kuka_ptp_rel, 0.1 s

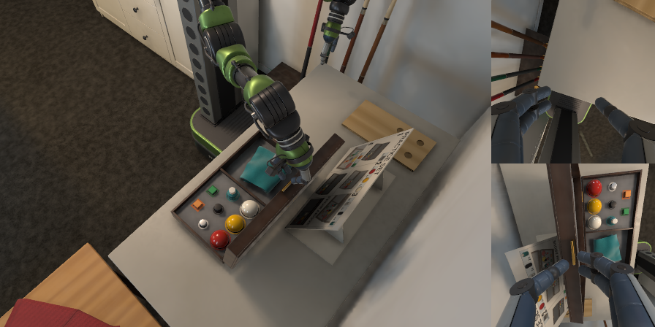R joints 27 54 61 17 -78 155, 737 -517 350, 0 0 -100, -100 0 0, 12, tips 0 -15 145, 12 14 146, -12 14 146. L joints -6 -5 115 37 -92 119, 441 116 142, 0 0 -100, 26 -97 0, 65, tips 0 42 145, 12 -41 146, -12 -40 147. Torso joints 719. Base. Camera 946 -882 1120, -36 36 -86, 74 68 -3

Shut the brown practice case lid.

R: GRIP(15.9)
L: GRIP(65.5)
